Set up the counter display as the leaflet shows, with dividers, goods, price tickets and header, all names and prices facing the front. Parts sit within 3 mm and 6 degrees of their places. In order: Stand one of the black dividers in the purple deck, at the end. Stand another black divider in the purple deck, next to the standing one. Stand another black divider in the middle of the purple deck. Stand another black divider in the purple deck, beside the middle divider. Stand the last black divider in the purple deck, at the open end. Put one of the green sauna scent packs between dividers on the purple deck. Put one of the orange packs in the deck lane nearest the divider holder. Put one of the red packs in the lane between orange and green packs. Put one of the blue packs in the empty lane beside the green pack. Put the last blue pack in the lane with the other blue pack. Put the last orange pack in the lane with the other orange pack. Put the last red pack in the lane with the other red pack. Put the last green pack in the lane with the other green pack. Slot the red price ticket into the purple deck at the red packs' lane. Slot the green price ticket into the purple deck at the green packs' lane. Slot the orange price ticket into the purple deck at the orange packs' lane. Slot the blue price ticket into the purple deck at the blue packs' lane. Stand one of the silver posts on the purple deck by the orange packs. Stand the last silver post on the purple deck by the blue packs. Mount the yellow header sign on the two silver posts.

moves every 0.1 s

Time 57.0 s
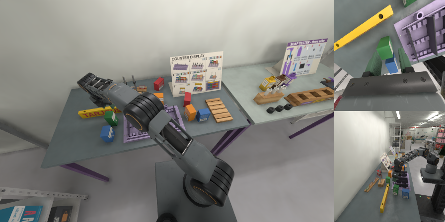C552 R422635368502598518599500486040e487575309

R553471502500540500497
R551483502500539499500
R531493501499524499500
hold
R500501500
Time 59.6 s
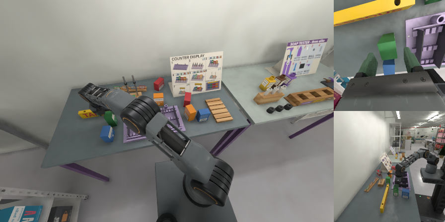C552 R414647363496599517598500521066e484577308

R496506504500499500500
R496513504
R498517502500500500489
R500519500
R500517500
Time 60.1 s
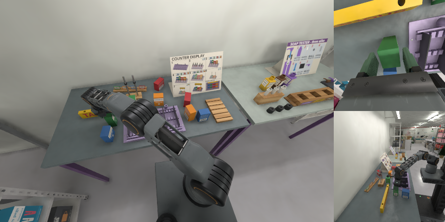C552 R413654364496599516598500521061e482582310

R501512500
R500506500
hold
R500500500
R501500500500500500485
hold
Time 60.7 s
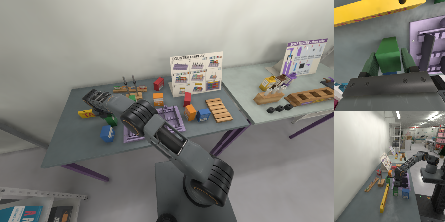C552 R413658364496599516598500521055e482583310

R500500500
hold
hold
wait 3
R500493500
R501485500
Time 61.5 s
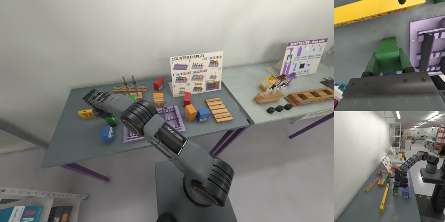C552 R413657364497599516598500521044e482583310

R507470501500505500500
R514460502500511500500
R527455503500522500500
R539457503500531500500
R548462505500538500500
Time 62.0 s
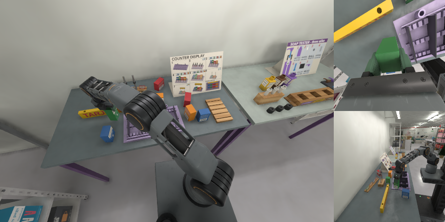C552 R423638365501599517600501492044e490569307

R551469505500542499500
R552479505500544499500
R553488505500544499500
R554500505500544499500
R553508505499544499500
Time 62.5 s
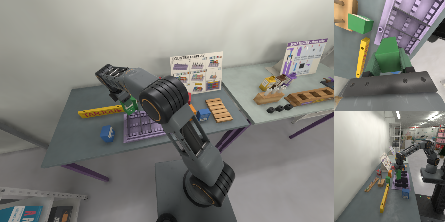C552 R450628368513599512565500424044e503556306

R547513504499539499500
R539513503500532500500
R525515502500521500500
R513515501500511499500
R504513500500504499500
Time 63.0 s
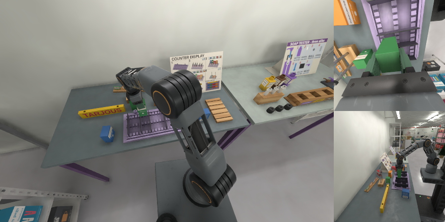C552 R467636369517598503522500402044e509554307

R501507500
R500502500
R500501500
hold
hold
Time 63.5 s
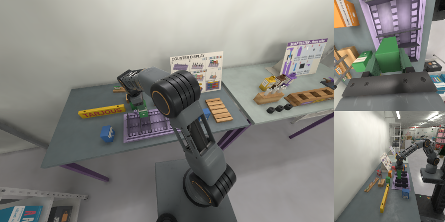C552 R467638369517598503521500402044e509554308

hold
R500502501
R499506502
R500510502
R500513501
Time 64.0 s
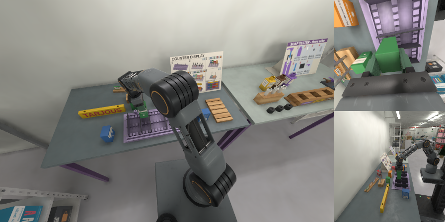C552 R467641370517598503521500402044e508555309

R501518500
R500522500
R500523500
R500521500
R500516500
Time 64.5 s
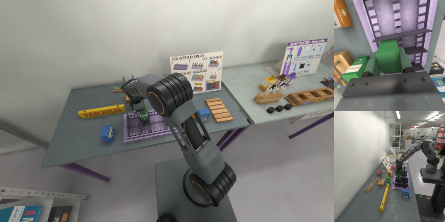C552 R467653370517598503521500402044e506559312

R500511500
R500506500
R501503499
R500502500
R500502500
hold
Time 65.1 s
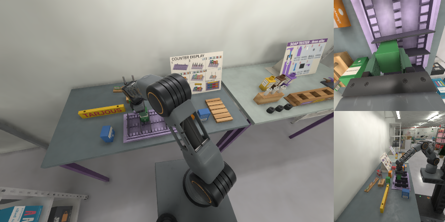C552 R467655370517598504521500402044e505560313

hold
R501502500
R502501499
hold
R501502499
R501502500
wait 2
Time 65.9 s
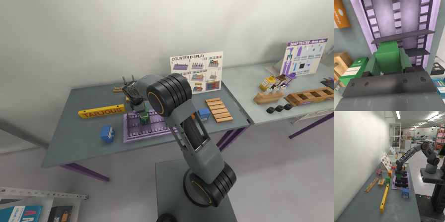C552 R468655370517599504521500402044e505559313

R500500500500500500500
hold
hold
hold
R500500500500500500510
R500500500500500500507
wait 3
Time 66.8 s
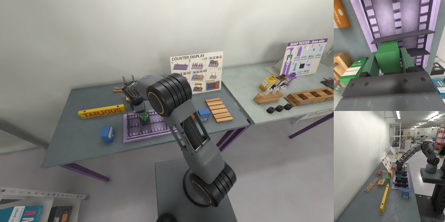C552 R467655370517599504521500402052e505559312

hold
R500498500
R501492500
R501483501
R502469502
R505464507500501501514
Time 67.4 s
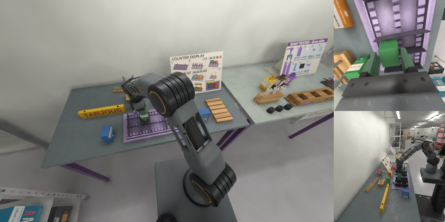C552 R468647370517599504521500402051e507557310

R511471517499502502500
R517485530499503504500
R523501542499504505500
R527511549499504506500
R529516552499505507500
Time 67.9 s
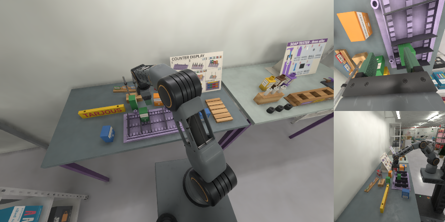C552 R478642387510600501515500401065e513560318

R528515551499505507500
R525514545500504506500
R520514536500503504500
R513516523500502503500
R506515511
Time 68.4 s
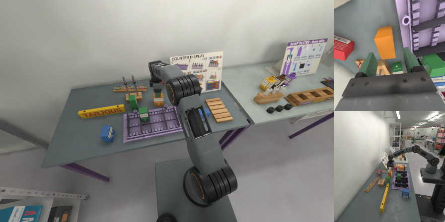C552 R489650408500600499509499400065e517573332

R501509503
R500504501
hold
hold
hold
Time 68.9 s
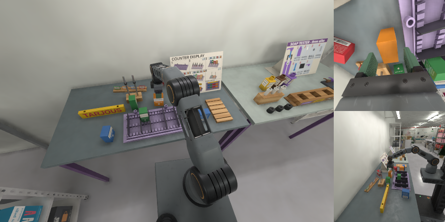C552 R490652409500600500509500400065e517574333

R499504501500501500500
R499509502
R499513501500501500500
R500515500500500500489
R500516500500500500500
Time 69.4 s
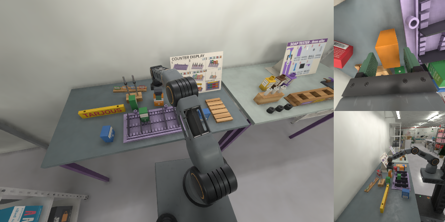C552 R489657409500600500507500400065e517577334

R500516500
R500511500
hold
hold
R500499500500500500486
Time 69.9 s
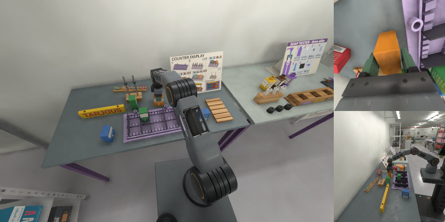C552 R489662409500600500507500400050e516579335

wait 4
R500500500500500500496
hold
hold
R501494500
R501486500
R500471500
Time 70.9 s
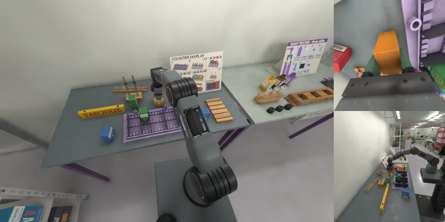C552 R490659409500600500507500400044e517578335

R500460499
R503454495500499500500
R508457488500498500500
R516469475500497500500
R523483464500496500500
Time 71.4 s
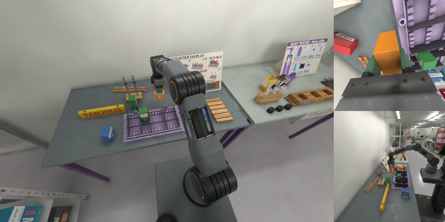C552 R493639404500600500510500400044e520565327

R528493455500494499500
R530499452500494499500
R527502456499494500500
R523503464499495500500
R514508478
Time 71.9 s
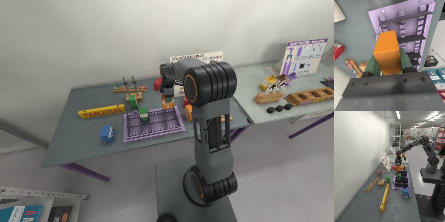C552 R507638382500600500520500402044e529548310

R507512489
R502511497500499500500
R501506499
R500503500500500500500
R500502500
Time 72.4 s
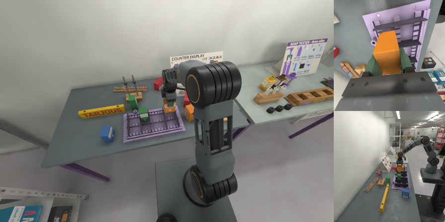C552 R508642379500600500521500402044e529547309

hold
R500500500
hold
hold
R501502500
R502505499
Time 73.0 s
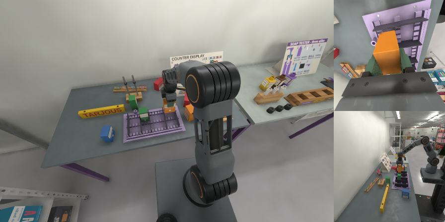C552 R509643379500600500521500402044e529548309

R501510499
R501513500500500499500
R500518500
R500523500
R500524500
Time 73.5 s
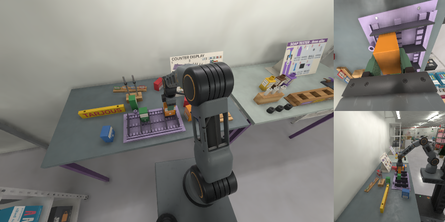C552 R509651379501600500521500402044e528550313

R500521500
R500516500
R500511500
R501506500
R501503500
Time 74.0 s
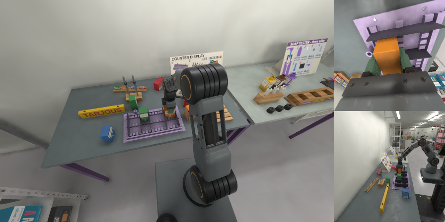C552 R509658379501600500521500402044e527553316

R500502500
R500502500
hold
hold
R500500500500500500500
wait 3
R500500500500500500510
R500500500500500500508
hold
hold
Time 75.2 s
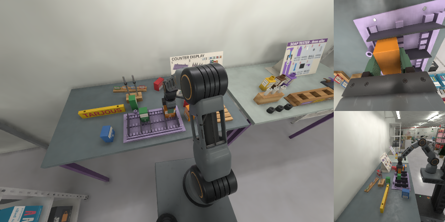C552 R509659379500600500521500402049e527553316

hold
hold
R500498500
R500493500
R500483500
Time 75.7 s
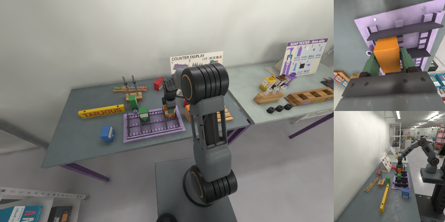C552 R509657379501600500521500402052e527552316

R500468500
R502458501500498500514
R506457504500495500500
R512468511500488500500
R522487521499479500500
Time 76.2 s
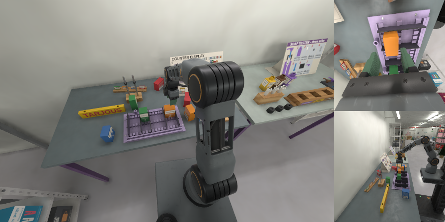C552 R512638382500600501533500406056e531547309

R531504530499470500500
R537516536500463500500
R540521538501460500500
R541522538501459500500
R541522538500460500500
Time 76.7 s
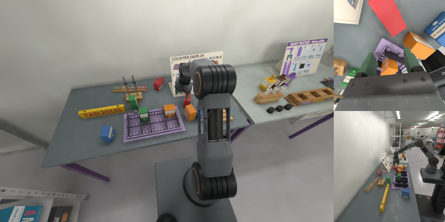C552 R533647401500600500585500448066e536557323

R537521535500464500500
R530520528501471500500
R518519517501481500500
R508517508501491500500
R502510503
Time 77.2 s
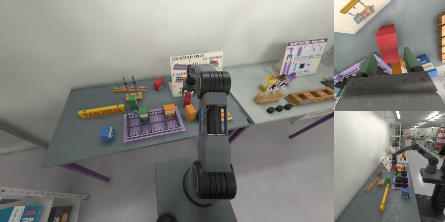C552 R544657411500600500598500482066e542569334

R501505500
R500501500
hold
hold
hold
R499505499
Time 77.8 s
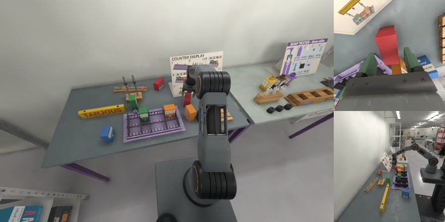C552 R544657411500600500598500482066e542569334

R499509499
R499513499
R500514500500499500489
R500516500
R500516500
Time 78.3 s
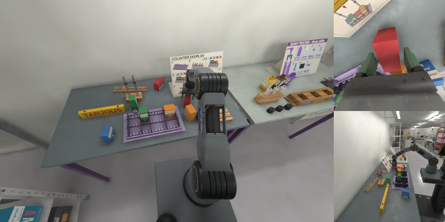C552 R543665410500600500599500483066e542572336

R500510500
R500504500
hold
R500500500500500500485
hold
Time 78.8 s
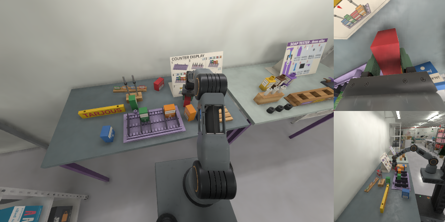C552 R543667410500600500599500483047e542573337

hold
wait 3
R500492500
R500483500
R498467499500502500500
R495454497500504500500
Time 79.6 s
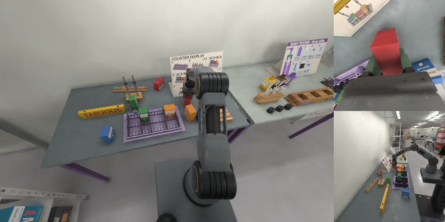C552 R543660410500600500598500482044e542570334

R484448489500510500500
R472450481500516500500
R461456475499522500500
R457461472499525500500
R455464470499527500500
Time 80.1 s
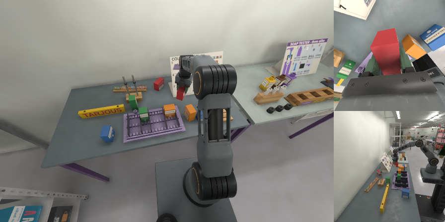C552 R528635401500600500588500453044e536555321

R455464470500527500500
R455464470500527500500
R455464470499528500500
R454464470499528500500
R455465471499527500500
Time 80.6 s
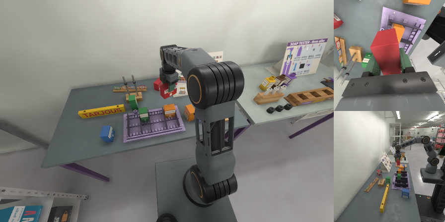C552 R504616385501600500555500417044e529546306

R458469473500525500500
R463479476500522500500
R472498482500517500500
R482517489499511500500
R491534495
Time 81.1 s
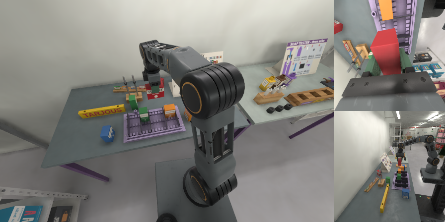C552 R488609375501600500524500403044e525544300

R497542498500502501500
R500546499
R501545500
R500545501
R500544500
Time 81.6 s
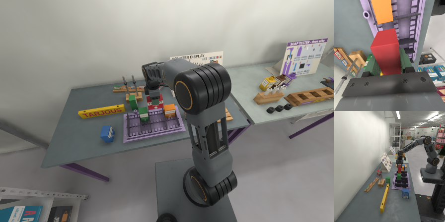C552 R487634374500600500521500402044e522547306

R500535500
R500526500
R500515500
R501507499
R501502500
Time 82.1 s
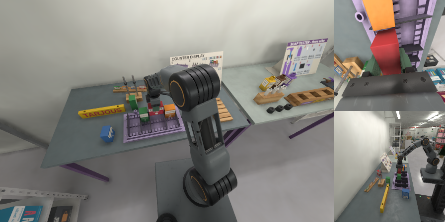C552 R487647374500600500521500402044e520551310

hold
hold
R500500500
hold
hold
hold
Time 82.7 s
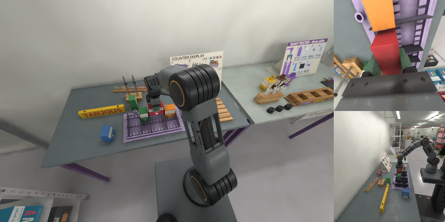C552 R487647374500600500521500402044e520551310

R499501499500500499500
R499503499
R499508499
R500513499
R500519500
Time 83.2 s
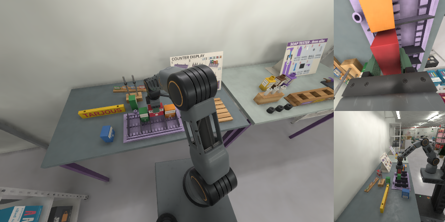C552 R486651374501600500521500402044e519552312

R500522500
R501523500
R501520500
R500516500
R500511500
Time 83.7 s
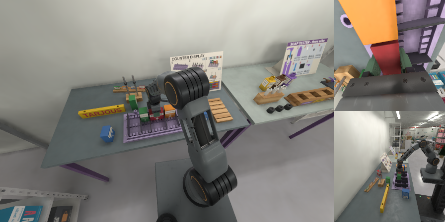C552 R486661374501600500521500402044e516556316

R500506500
R500503500
hold
hold
R500500500
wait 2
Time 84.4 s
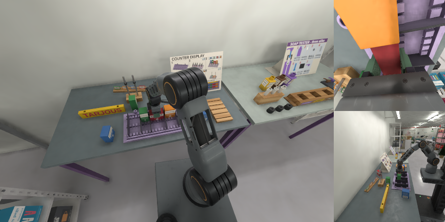C552 R486663374501600500521500402044e516557317

hold
R500500500500500500510
R500500500500500500507
hold
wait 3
R500498500
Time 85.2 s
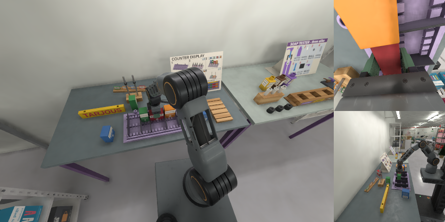C552 R486664374501600500521500402051e516557317

R500492500
R500481500
R501465500
R504455500500500500514
R511456500
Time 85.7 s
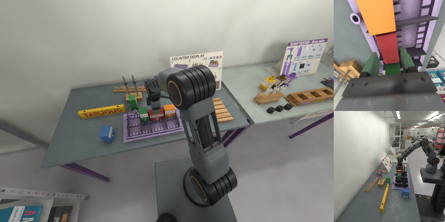C552 R487653374501600500521500402051e519552311

R522466500
R538482500
R551496500
R559505501
R562509501
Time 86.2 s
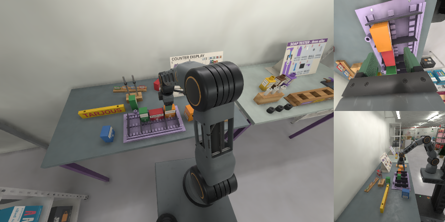C552 R508642374501600500521500402065e530546305

R562510500
R562509500500500500500
R562509501
R563509501
R562510501
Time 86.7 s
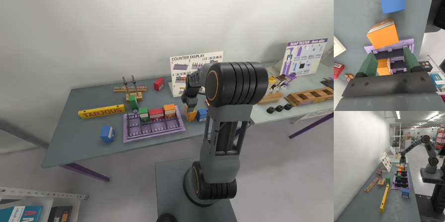C552 R541647374500600500521500402065e541545306

R560510501
R554509501
R544509501
R527513501500500500500
R513514501
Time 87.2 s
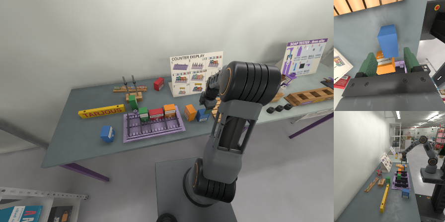C552 R566652374500600500521500402065e550548310

R504509501
R501504500
hold
hold
hold
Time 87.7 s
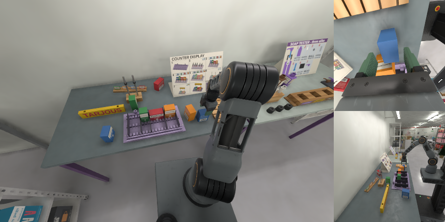C552 R567655374500600500521500402065e551549311

R499505500
R499510500500501500500
R500513500
R500513500500500500489
R500516499
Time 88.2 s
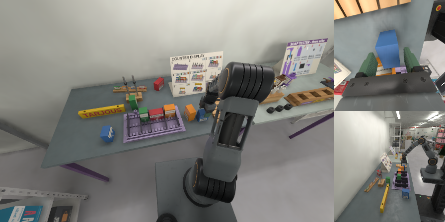C552 R566660374500600499521500402065e552550314

R500517500
R500511500
hold
hold
R500500500500500500486
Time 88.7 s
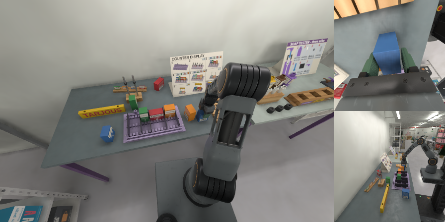C552 R566664374500600500521500402050e552552317

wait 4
R500500500500500500495
hold
hold
R500492500
R500483500
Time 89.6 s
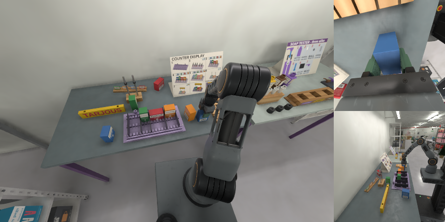C552 R566663374500600499521500402044e552552316

R500466500
R500452500
R500442500
R500438500
R500435500
